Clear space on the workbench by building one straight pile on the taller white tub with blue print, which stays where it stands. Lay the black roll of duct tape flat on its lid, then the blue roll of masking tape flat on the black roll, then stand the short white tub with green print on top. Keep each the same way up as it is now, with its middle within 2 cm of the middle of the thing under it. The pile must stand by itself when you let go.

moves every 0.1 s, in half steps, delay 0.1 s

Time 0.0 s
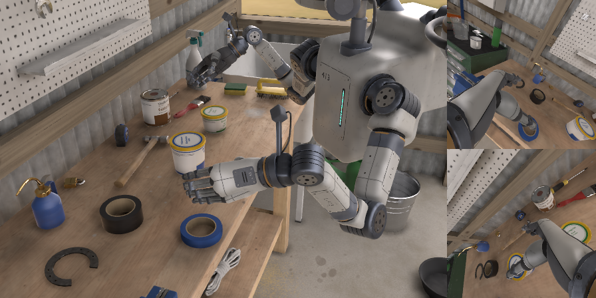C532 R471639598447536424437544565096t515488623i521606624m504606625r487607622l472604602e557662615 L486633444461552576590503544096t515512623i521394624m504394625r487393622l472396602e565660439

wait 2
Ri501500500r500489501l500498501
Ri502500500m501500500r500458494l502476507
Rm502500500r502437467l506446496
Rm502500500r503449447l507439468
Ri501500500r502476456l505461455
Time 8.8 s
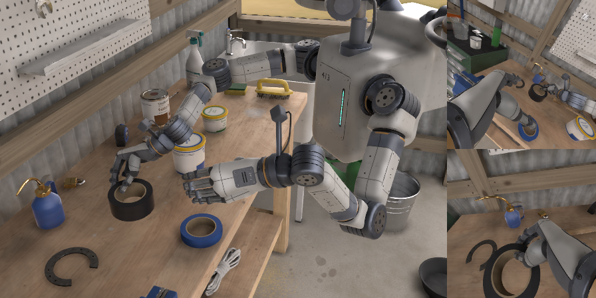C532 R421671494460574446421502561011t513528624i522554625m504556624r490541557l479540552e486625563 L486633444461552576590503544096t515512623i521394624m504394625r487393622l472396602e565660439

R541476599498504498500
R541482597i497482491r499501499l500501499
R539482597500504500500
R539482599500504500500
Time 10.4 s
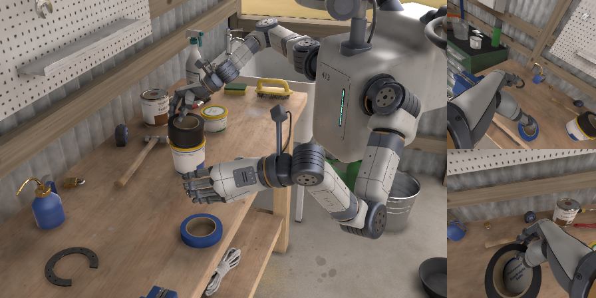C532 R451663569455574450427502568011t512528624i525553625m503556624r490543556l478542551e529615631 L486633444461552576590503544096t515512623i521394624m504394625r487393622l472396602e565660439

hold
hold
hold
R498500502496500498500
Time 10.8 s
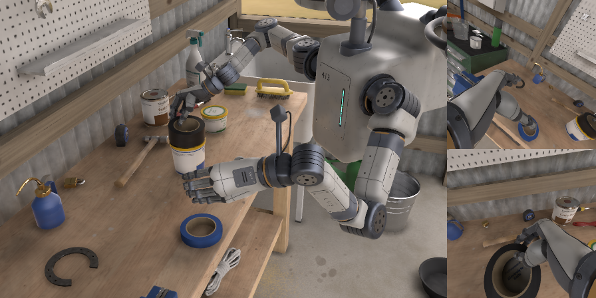C532 R452664570455575451428502569011t513528624i525553625m503556624r490543556l478542551e529615631 L486633444461552576590503544096t515512623i521394624m504394625r487393622l472396602e565660439

R498504504493500495500
R497508506489500493500t509540481i494482491
R497510506489500493500
R500508504493500495500
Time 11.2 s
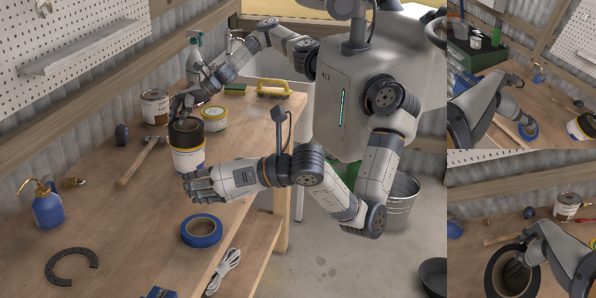C532 R451666570458573446428509569011t513528624i525553625m503556624r490543556l478542551e530615631 L486633444461552576590503544096t515512623i521394624m504394625r487393622l472396602e565660439

R502508502
R502508500500500498500
R500506500
R500506500
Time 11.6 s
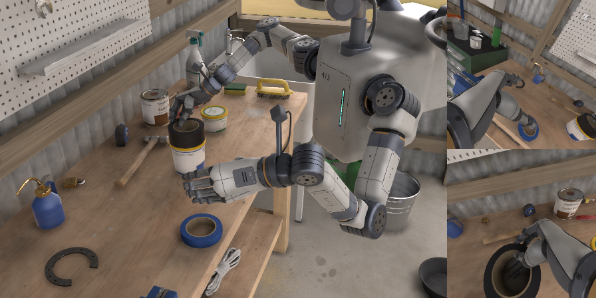C532 R451667571459573445428511569011t514528624i525553625m503556624r490543556l478542551e530614631 L486633444461552576590503544096t515512623i521394624m504394625r487393622l472396602e565660439

R500498500
Ri494481490m502486493
hold
hold
Rm498487493
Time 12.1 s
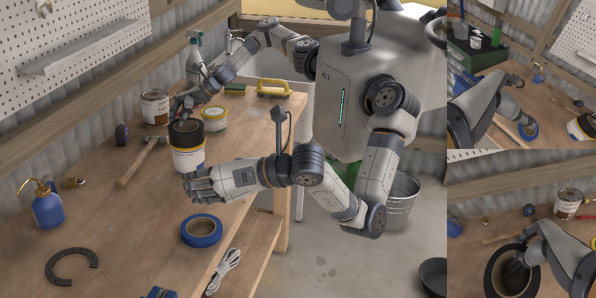C532 R451667571460573445428511569011t514528624i523553625m507556624r490543556l478542551e530614631 L486633444461552576590503544096t515512623i521394624m504394625r487393622l472396602e565660439

hold
Rt505521493i498490496m498493497
R500496500t501500500i500499500m501500500
R500494500t500498500i500502500m501502500
Rt500496500i500504500m501504500
Rt501493500i500514500m500512500r500499502l500499501
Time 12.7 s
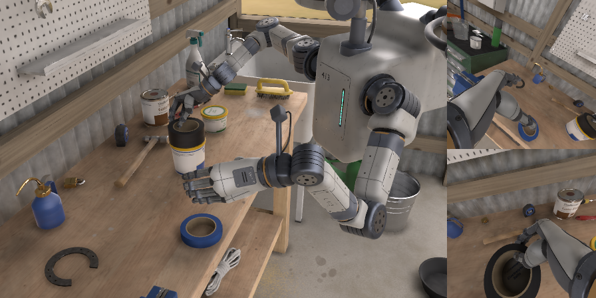C532 R451667571459573445428511569015t514526624i523555625m509557625r490543556l478542551e530614631 L486633444461552576590503544096t515512623i521394624m504394625r487393622l472396602e565660439

Rt501481499i500527499m499523500r500497503l501497503
Rt501486500i500524500m499521501r500498506l500499504
Rt501492500i500514500m498513500r500499504l500499503
R500498500r500500503l501499506
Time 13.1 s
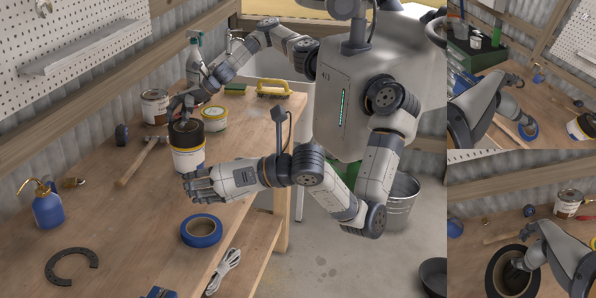C532 R451667571459573445428511569052t515511624i523578625m508578625r490540559l478540553e530614631 L486633444461552576590503544096t515512623i521394624m504394625r487393622l472396602e565660439

R500478498t500501500r500500502
R501456494r500500502
R503446470500492502500r500500502
R505444442502484502500r500500502
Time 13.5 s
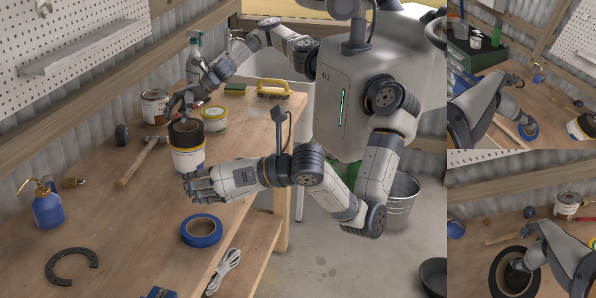C532 R451662570460573445428512569056t515511624i524582625m507582625r490540563l479539559e531614632 L486633444461552576590503544096t515512623i521394624m504394625r487393622l472396602e565660439

R506466416502476500500r500500502
R506488398504472500500
R509502390504468502500
R508508394504464502500
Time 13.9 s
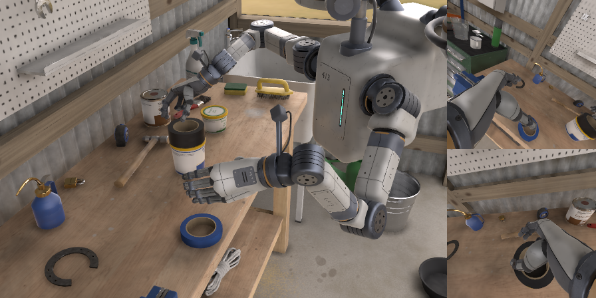C532 R453654553468574441418510556056t515511624i524582625m507582625r490540565l479539559e521615627 L486633444461552576590503544096t515512623i521394624m504394625r487393622l472396602e565660439

R508512398502462502500
R505518400502464502500
R507526400504464502500e443506451
R507530402504462504500
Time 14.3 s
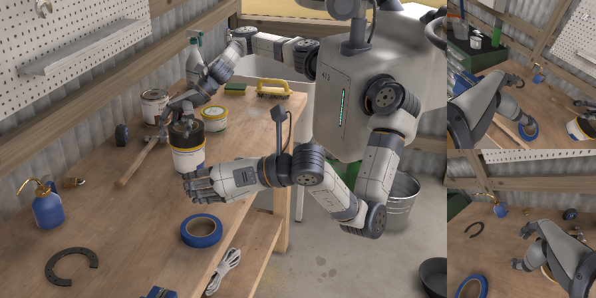C532 R455657531484575436406507532056t515511624i524582625m507582625r490540566l479539559e508618618 L486633444461552576590503544096t515512623i521394624m504394625r487393622l472396602e565660439

R507536406502462504500
R506546408502462502500
R504552408502464504500
R506556412502466504500
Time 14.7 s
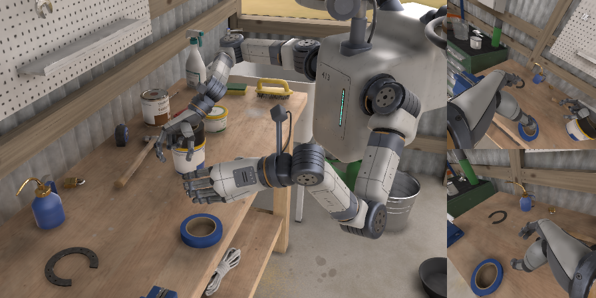C532 R458665509501576435400504504056t515511624i524582625m507582625r490540566l479539559e497621606 L486633444461552576590503544096t515512623i521394624m504394625r487393622l472396602e565660439

R507560418502468504500
R505562424502472504500
R503558438502478502500
R504548450502484502500
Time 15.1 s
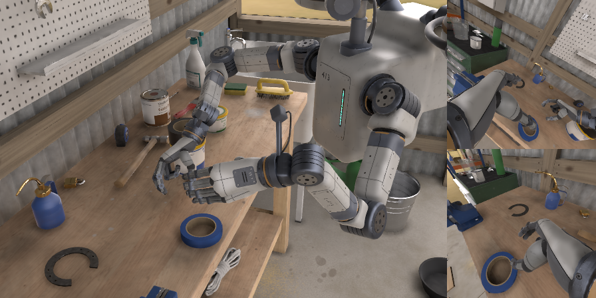C532 R460678491514577438402502480056t515511624i524582625m507582625r490540566l479539559e491627592 L486633444461552576590503544096t515512623i521394624m504394625r487393622l472396602e565660439

R502532466500490502500
R501522476500494502500
R499512490
hold
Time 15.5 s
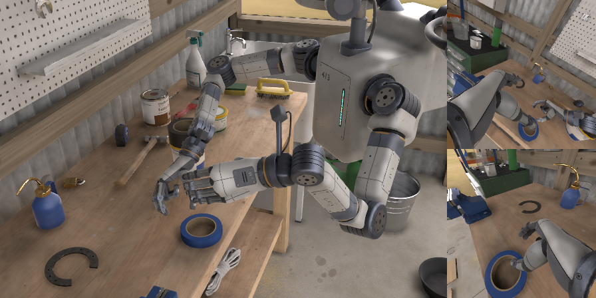C532 R460686483519578440404501471056t515511624i524582625m507582625r490540566l479539559e489631583 L486633444461552576590503544096t515512623i521394624m504394625r487393622l472396602e565660439

R500498500500500500500
hold
R500500500
R500502498t500506500i500495500m500496500
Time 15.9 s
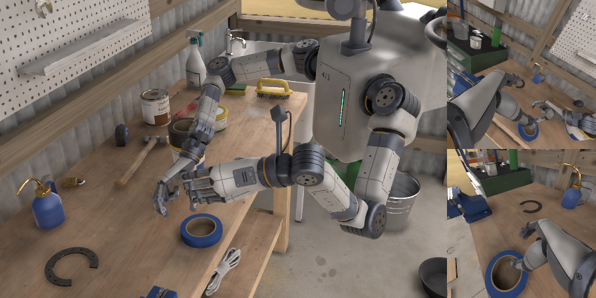C532 R461686482519578440404501470056t515511624i524582625m507582625r490540566l479539559e489631583 L486633444461552576590503544096t515512623i521394624m504394625r487393622l472396602e565660439

R503512488
R509524477i500495500m500496500
R511536475t500504500i500495500m500496500
R508542479t500504500i500495500m500496500
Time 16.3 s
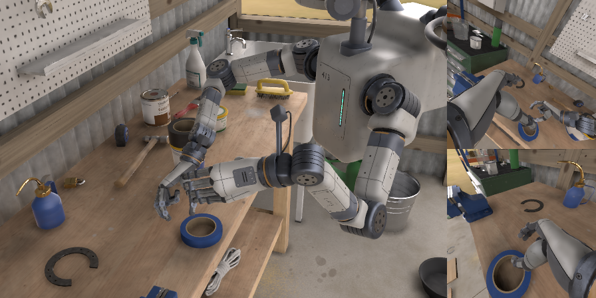C532 R462689480519578440405501470047t515516624i524577625m507578625r490540566l479539559e489633580 L486633444461552576590503544096t515512623i521394624m504394625r487393622l472396602e565660439

R506540487i500495500m500496500
R503534492t500504500i500495500m500496500
R502528498t500504500i500495500m500496500
R502522500t500504500i500495500m500496500
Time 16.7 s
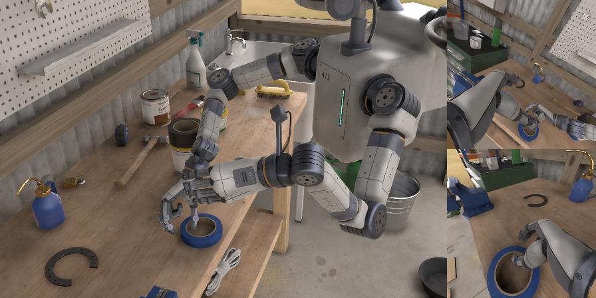C532 R463697476519578440404501470037t515520624i524571625m507573625r490540566l479539559e490639576 L486633444461552576590503544096t515512623i521394624m504394625r487393622l472396602e565660439

Rt500504500i500495500m500496500
Rt500504500i500495500m500496500
R498500500t500504500i500495500m500496500
Rt500504500i500495500m500496500
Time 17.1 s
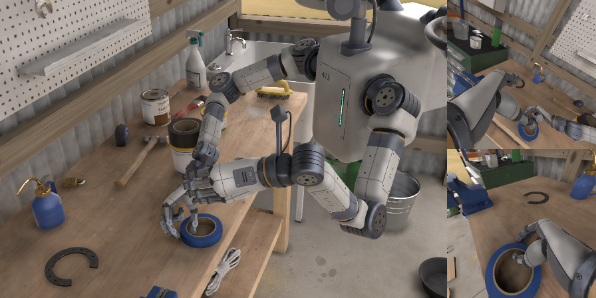C532 R463700476519578440404501470027t515525624i524565625m507568625r490540566l479539559e491641576 L486633444461552576590503544096t515512623i521394624m504394625r487393622l472396602e565660439

Rt500504500i500495500m500496500
Rt500504500i500495500m500496500
Rt500505500i500495500m500496500
Rt500505500i500495500m500496500
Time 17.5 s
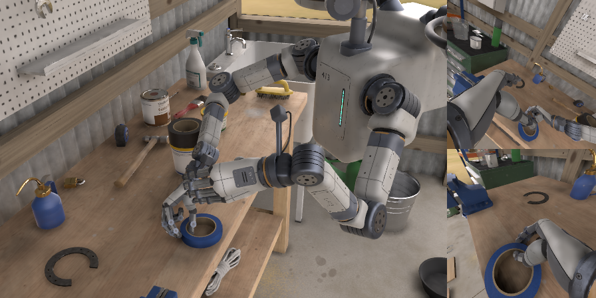C532 R463700476519578440404501471017t515529624i524559625m507563625r490540566l479539559e491641576 L486633444461552576590503544096t515512623i521394624m504394625r487393622l472396602e565660439

Rt499500500i500499500m500496501
Ri500500499m500496500
Rt500507498i499495498m500499499
Rt501518495i498491497m499496497r500500498l500501498
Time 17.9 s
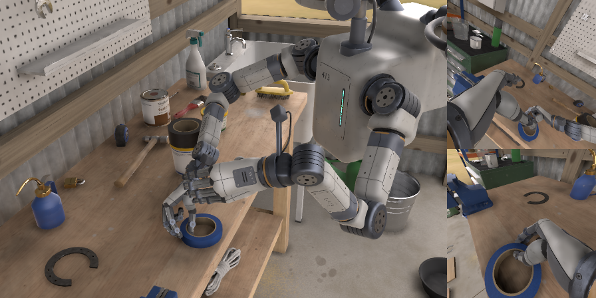C532 R463700476519578440404501471014t515529625i524558626m507559626r490540566l479539559e491641576 L486633444461552576590503544096t515512623i521394624m504394625r487393622l472396602e565660439

Rt503526491i497487496m499492496r500500497l500500497
Rt503528490i497485495m499489495l501500497
Ri497485494r500500497l501501497
Rr500500497l501501498
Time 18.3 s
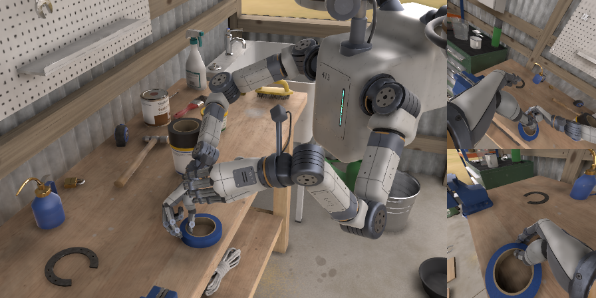C532 R463700476519578440404501471011t515532624i523557626m506559625r490540563l479539557e491641576 L486633444461552576590503544096t515512623i521394624m504394625r487393622l472396602e565660439

R500498500l500500498
R500484500r500500497l500500498e494482503
R500464500
R500444500500504500500r500501497l500501498
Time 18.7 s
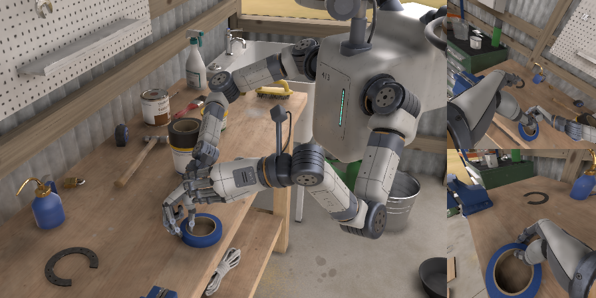C532 R463698476519578440404501471011t514532625i523556626m506559625r490540560l479540554e490640576 L486633444461552576590503544096t515512623i521394624m504394625r487393622l472396602e565660439

R502430500500510498500
R502412504500516498500
R500398514500522500500t506527489r500501499l500501499
R501398530500526500500
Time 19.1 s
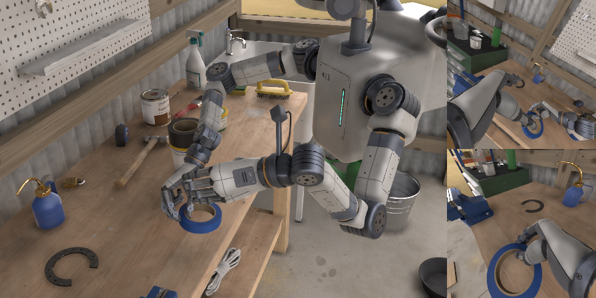C532 R463684477515578439403501477010t513532625i523556626m506559625r490541557l479541552e488633578 L486633444461552576590503544096t515512623i521394624m504394625r487393622l472396602e565660439

R499404548498530500500
R494418566498532500500r499501499l500501499
R493434582500532498500
R493454594500534498500e517470558
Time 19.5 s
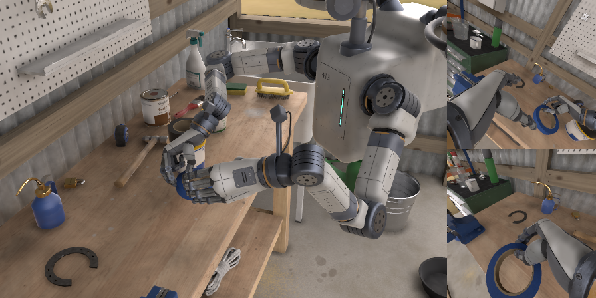C532 R462663487500577437400500500010t514532624i523556626m506559625r490542556l478542551e488625586 L486633444461552576590503544096t515512623i521394624m504394625r487393622l472396602e565660439

R492470602500534498500
R492480608500536500500
R492486606500536500500
R491488610500538498500
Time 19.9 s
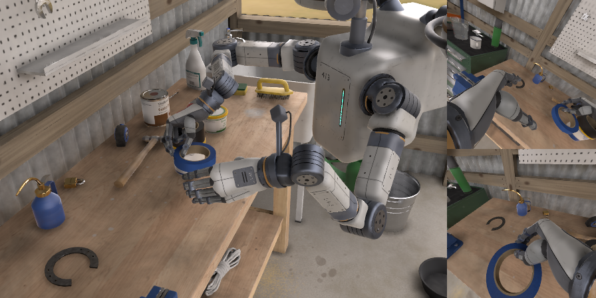C532 R460655508485577439403500525010t514532624i523556626m506559625r490542556l478542551e494620600 L486633444461552576590503544096t515512623i521394624m504394625r487393622l472396602e565660439

R489490610500536498500
R490490608500536498500
R491490610500536500500
R492490608502532500500
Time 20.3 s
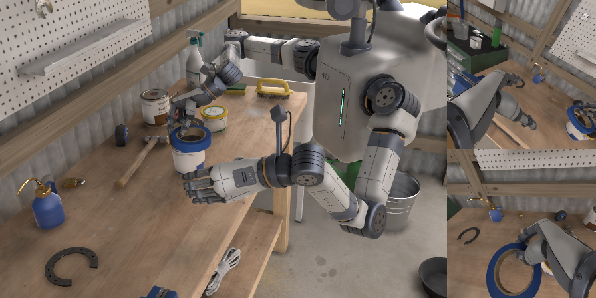C532 R457652532469577445414501551010t514532624i523556626m506559625r490542556l478542551e503618613 L486633444461552576590503544096t515512623i521394624m504394625r487393622l472396602e565660439

R490490606502530498500
R490492604500528498500
R491498596500524500500
R492510584500520500500
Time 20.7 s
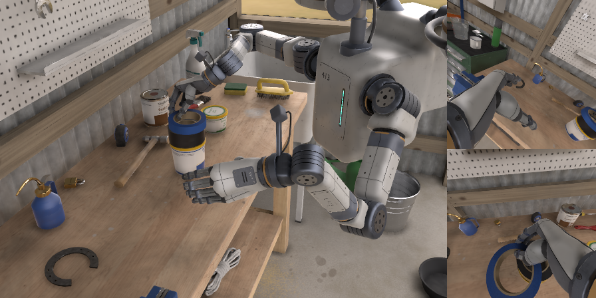C532 R454650556457578454428501569010t514532624i523556626m506559625r490542556l478542551e516616624 L486633444461552576590503544096t515512623i521394624m504394625r487393622l472396602e565660439

R495522564500514500500
R495530540500510500500
R498530516
R500520504
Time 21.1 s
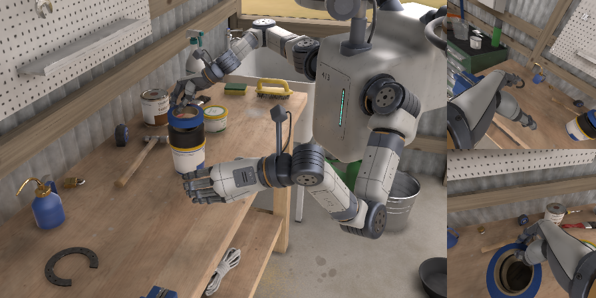C532 R453654570452578459436501577010t514532624i523556626m506559625r490542556l478542551e525614629 L486633444461552576590503544096t515512623i521394624m504394625r487393622l472396602e565660439

hold
Rt506526490i498485494r500501500
hold
R500500500
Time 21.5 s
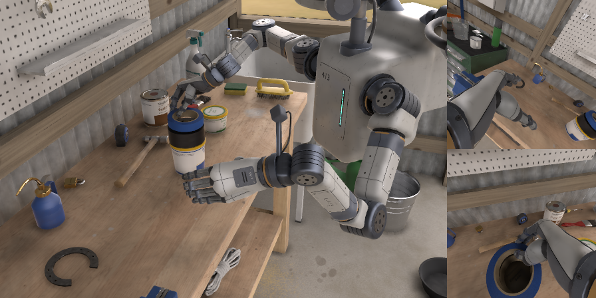C532 R453657571452578459436501577010t514532625i524556626m506559625r490542556l478542551e525614629 L486633444461552576590503544096t515512623i521394624m504394625r487393622l472396602e565660439

R500504500498500498500
R500510500494500497500
R500512500494500497500
R500508500
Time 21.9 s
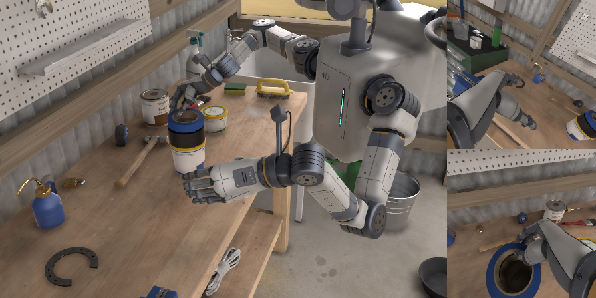C532 R453658570453577458436503577010t515532625i525556626m506559625r490543556l478542551e526614629 L486633444461552576590503544096t515512623i521394624m504394625r487393622l472396602e565660439

R500508500
R500506500
R500506500
R502506500
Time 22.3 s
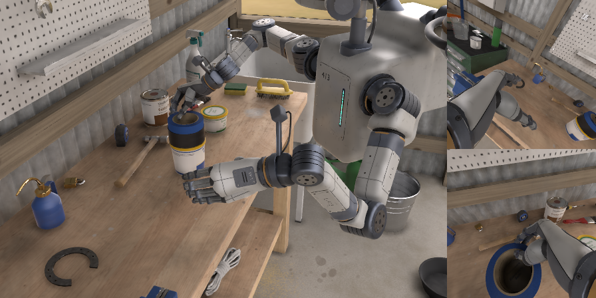C532 R453660570453577457436504577010t515532625i525556626m506559625r490543556l478542551e526614630 L486633444461552576590503544096t515512623i521394624m504394625r487393622l472396602e565660439

R502508500t506527489i495484493
R500500500
hold
hold
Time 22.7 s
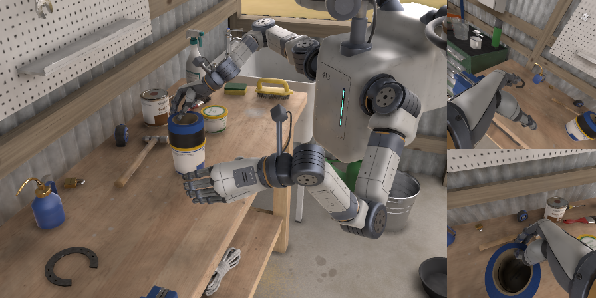C532 R453660570453577457436504577010t516532625i524556626m506559625r490543556l478542551e526614630 L486633444461552576590503544096t515512623i521394624m504394625r487393622l472396602e565660439

R500500500
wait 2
R500496500t504523491i497486494m500492496
R500494500t502510498i499494498m500497499
Rt500499500i500501500m500501500
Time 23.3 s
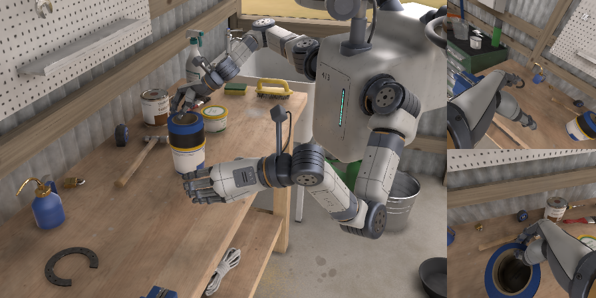C532 R453660570453577457436504577011t516532625i524556626m506559625r490543556l478542551e526614630 L486633444461552576590503544096t515512623i521394624m504394625r487393622l472396602e565660439

Rt500498500i500503500m499503500
Rt501496499i500505500m500505500
Rt501488499i500517499m500515500r500499504l501498502
Rt500480499i499525499m500522500l500499502
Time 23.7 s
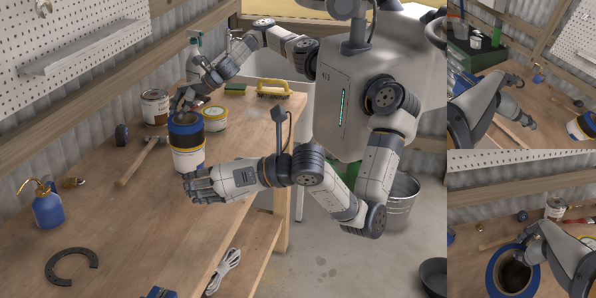C532 R453660570453577457436504577016t515529625i524559626m506562625r490543556l478542551e526614630 L486633444461552576590503544096t515512623i521394624m504394625r487393622l472396602e565660439

Rt499485500i499520500m500517501r500498507l500499504
R502488500m500509500l500499503
R502468500r500501503l501498504
R502452514500504500500r500500502l501498503
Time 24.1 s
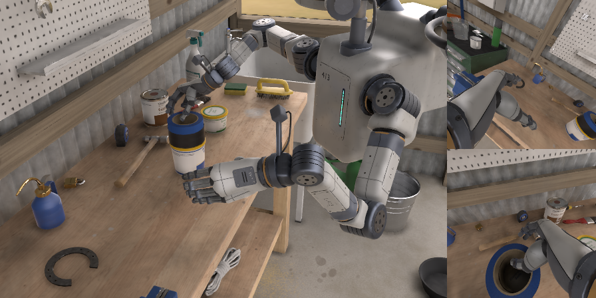C532 R453659570453577457436504577056t515511624i524582626m506582625r490541563l478541555e526614630 L486633444461552576590503544096t515512623i521394624m504394625r487393622l472396602e565660439

R506448537500512500500r500500502l501499504
R513466562502522500500r500499502l500500502
R519494579504530498500
R523512579504534498500l500500501
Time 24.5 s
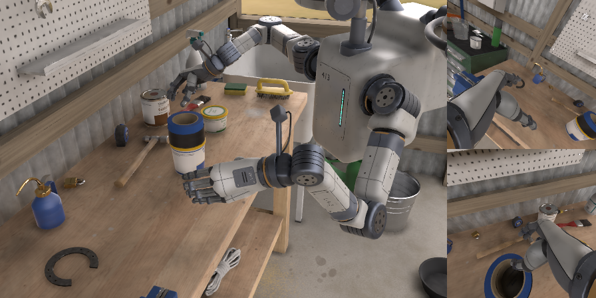C532 R454649578449577462444504583057t515511624i524583626m506582625r490541565l479539559e531612632 L486633444461552576590503544096t515512623i521394624m504394625r487393622l472396602e565660439

R526520575504534498500
R528522570506534497500
R529524566506536497500
R533528562504536496500
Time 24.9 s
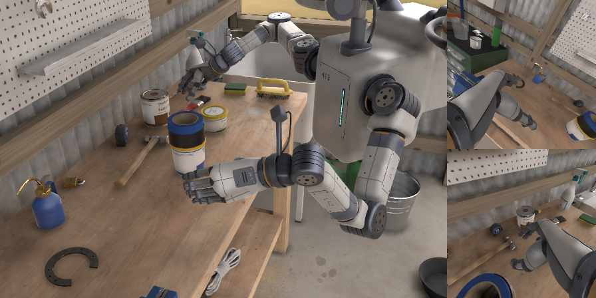C532 R459653595443579478466501594057t515511624i524583626m506583625r490540566l478539560e539610634 L486633444461552576590503544096t515512623i521394624m504394625r487393622l472396602e565660439

R535530562504536496500e517500506
R540532559504534496500
R544536559502534496500
R546542558502534496500
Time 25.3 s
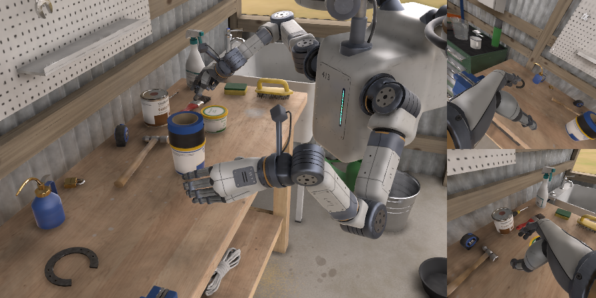C532 R467659610441581496492499600057t515511624i524583626m506583625r490540566l478539560e542610634 L486633444461552576590503544096t515512623i521394624m504394625r487393622l472396602e565660439

R546542554502532496500
R543540547502526496500
R538536539502520496500
R531528530500514498500
